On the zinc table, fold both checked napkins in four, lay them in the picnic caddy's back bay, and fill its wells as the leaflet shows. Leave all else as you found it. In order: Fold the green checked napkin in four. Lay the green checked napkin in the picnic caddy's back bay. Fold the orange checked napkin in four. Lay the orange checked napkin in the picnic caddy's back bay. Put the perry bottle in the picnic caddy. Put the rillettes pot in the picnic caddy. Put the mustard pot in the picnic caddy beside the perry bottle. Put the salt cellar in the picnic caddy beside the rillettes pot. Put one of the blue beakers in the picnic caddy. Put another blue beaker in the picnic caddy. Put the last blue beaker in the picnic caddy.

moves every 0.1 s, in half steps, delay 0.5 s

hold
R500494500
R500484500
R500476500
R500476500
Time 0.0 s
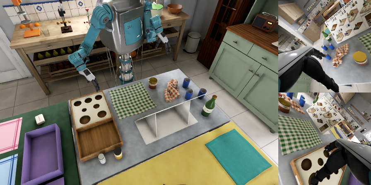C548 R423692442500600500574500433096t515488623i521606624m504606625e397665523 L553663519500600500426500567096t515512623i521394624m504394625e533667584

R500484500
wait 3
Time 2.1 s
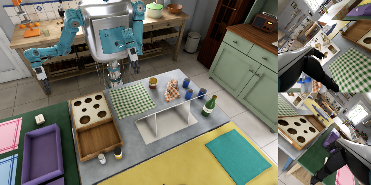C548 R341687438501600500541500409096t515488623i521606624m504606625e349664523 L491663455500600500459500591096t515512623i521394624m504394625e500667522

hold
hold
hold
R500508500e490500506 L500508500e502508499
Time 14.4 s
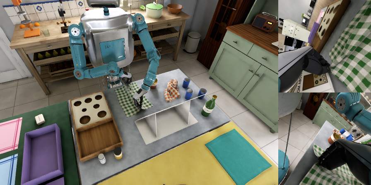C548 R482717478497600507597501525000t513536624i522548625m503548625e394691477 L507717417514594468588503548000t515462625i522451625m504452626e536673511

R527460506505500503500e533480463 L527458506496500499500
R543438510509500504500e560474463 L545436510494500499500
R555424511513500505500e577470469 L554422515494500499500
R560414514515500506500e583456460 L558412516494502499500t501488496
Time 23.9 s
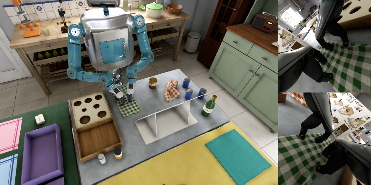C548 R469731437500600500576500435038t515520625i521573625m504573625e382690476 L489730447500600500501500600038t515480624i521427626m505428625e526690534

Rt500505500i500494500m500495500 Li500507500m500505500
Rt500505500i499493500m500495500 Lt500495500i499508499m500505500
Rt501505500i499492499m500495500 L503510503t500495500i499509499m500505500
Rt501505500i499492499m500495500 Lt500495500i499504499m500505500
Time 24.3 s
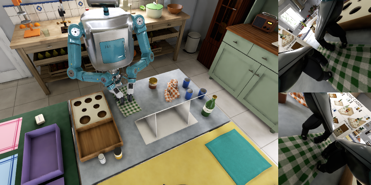C548 R469731437500600500576500435029t515524625i521569626m504569625e382690476 L489730447500600499501501600030t514477624i521432626m505433625e526690534

Rt500505500i499497499m500495500 L503510505502498499500t500495500m500505500
Rt500505500m500495500 Lt500495500m500505500
Rt500506500m500495500 Lt500495500m500505500
Rt500506500m500494500 L504508501t500495500m500506500
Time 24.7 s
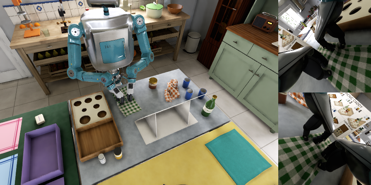C548 R469730437501600500576499435017t515530625i522564626m504562625e382690476 L488730446500600499501501600018t515471625i522437626m504439625e526691534

Rt500506500m500494500 Lt500494500m500506500
Rt500507499m500494499 Lt500493499m500501499
Rt500506499 Lt500493499
Rt500508497i500496499m500497498 Lt500493500
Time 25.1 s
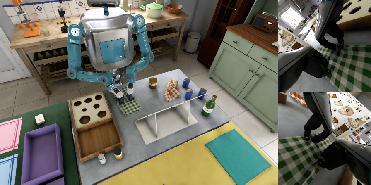C548 R469731437500600500576500435008t515535625i521561625m504556626e382690476 L489730447500600499500501600009t515466625i521440625m504445626e526691534

R499508498t501513496i500493498m501496498
Rt501516494i500491497m501494497 Lt500497498i500503499m500502499
R498508500 Lt500492496i500507498m501505498
L502508500t501487494i500510497m501507497
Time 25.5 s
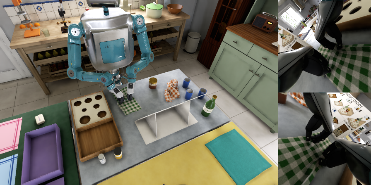C548 R469730437500600500576500435003t515538625i521561625m504552626e382690476 L489730447500600499500501600003t515461625i521440625m504447625e526691534

Lt501486495i500510497
Lm500506498
hold
hold
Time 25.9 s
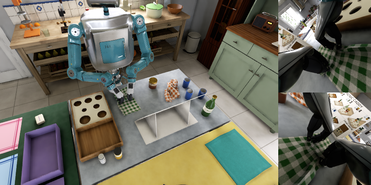C548 R469731437500600500576500435000t516540625i521558625m504553626e382690476 L489730447500600499500501600001t515459625i521440625m504446625e526691534

hold
hold
hold
hold
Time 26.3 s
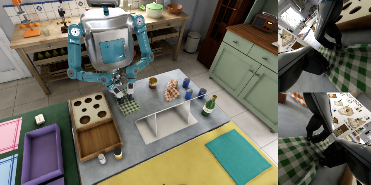C548 R469731437500600499576499435000t516540625i521558625m504553626e382690476 L489730447500600499500501600000t516459624i522442625m504447625e526691534

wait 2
R496506499 L502504500
R496490499 L502490500
R498470500 L502470500
R500448500 L502446499
R498436500 L502436500
R499442498 L500442500
R500458500 L500458500
R500476500 L500478500
hold
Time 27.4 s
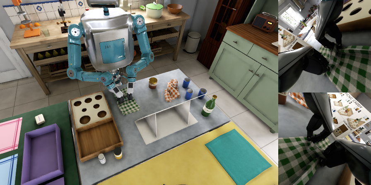C548 R469726437500600500576500435000t516541625i521558625m504553626e382689475 L489726447500600500500500600000t516458624i522442625m504447626e526690533

hold
hold
R500480500 L502480500
R500456500 L502456500
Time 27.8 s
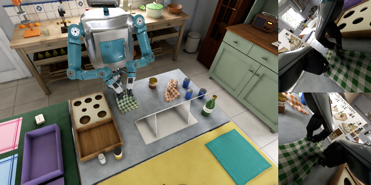C548 R469716437500600500576500435000t516541625i521558625m504553626e383688473 L489716447500600500500500600000t516458624i522442625m504447626e527689530

R499432498 L500432498
R497418497 L499416498e517472455
R494408492496496499500 L493406494497500497500e526458440
R489410485493490496500 L488410489495498497500e528446433
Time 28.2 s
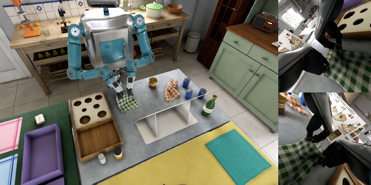C548 R469714437500600500576500435000t516541625i521558625m504553626e384688472 L489714447500600500500500600000t516458624i522442625m504447626e527689529

R482428473489484495500 L478428478491494494500e521444435
R475450465487480495500 L471450473488494491500e512448441
R477472468487482493500 L473472475487496493500e504464458
R483486476491486494500 L481486483491496496500e500478475
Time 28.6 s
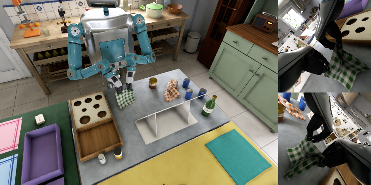C548 R468700437500600499576499435000t516541625i521558625m504553626e386686468 L488699446500600499500501600000t516458624i522442625m504447626e528686524

L492494492
R497498495498498500500 L497498497498500500500
hold
R500500500
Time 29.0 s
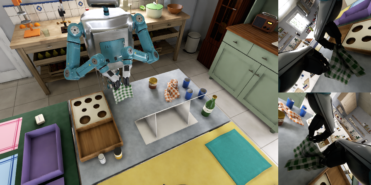C548 R464685430505599490584490447000t516541625i521558625m504553626e382680460 L483685441506599490497510599000t516458624i522442625m504447626e533673508

hold
hold
hold
hold
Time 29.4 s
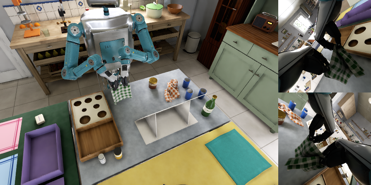C548 R463685428507599488586488450000t516541625i521558625m504553626e380679460 L482684440507599488496512599000t516458624i522442625m504447626e532672507

hold
hold
B504492497
B509480492
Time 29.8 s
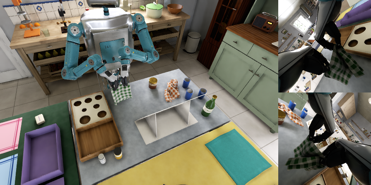C548 R463685429507599488585488450000t516541625i521558625m504553626e380679460 L482684440507599488496512599000t516458624i522443625m504447626e532672507

B515467486
B519456481
B522449479
B523447478
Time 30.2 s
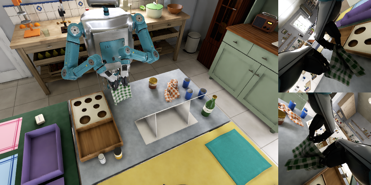C548 R463684428507599488585488449000t516541625i521558625m504553626e379679459 L481684439507599488497512599000t516458624i522443625m504447626e531672506

B523448479
B521453480
B517461484
B512472488
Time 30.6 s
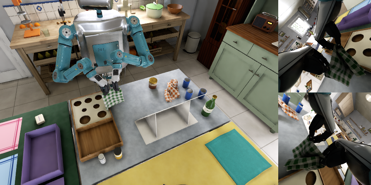C548 R446685415506599488583488445000t516541625i521558625m504553626e367679452 L465685425506599488501512599000t516458624i522443625m504447626e521672493

B506486494
hold
hold
hold
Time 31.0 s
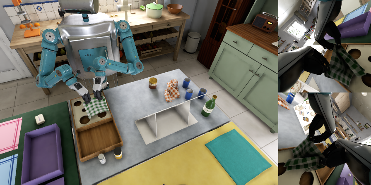C548 R420685397506599488579488440000t516541625i521558625m504553626e344679439 L440685406506599488507512599000t516458624i522443625m504447626e500672470

hold
hold
R500500500
L502500500
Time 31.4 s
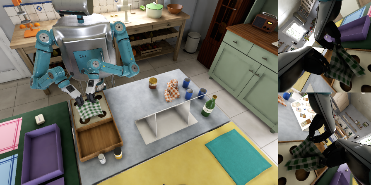C548 R414685393505599488578488439000t516541625i521558625m504553626e335679435 L434684402506599487509512599000t516458624i522443625m504447626e492672462

hold
hold
hold
hold
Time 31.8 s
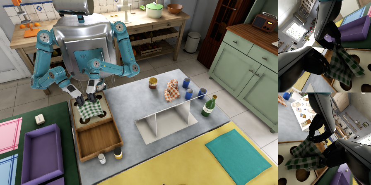C548 R414685394505599487578488439000t516541625i521558625m504553626e336679435 L434684402506599487509512599000t516458624i522443625m504447626e493672463

R500500500
hold
hold
hold
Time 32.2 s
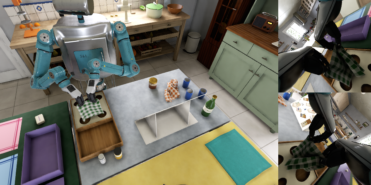C548 R414685394505599487578488439000t516541625i521558625m504553626e336679435 L434685402506599487509512599000t516458624i522443625m504447626e493672463

hold
hold
hold
hold
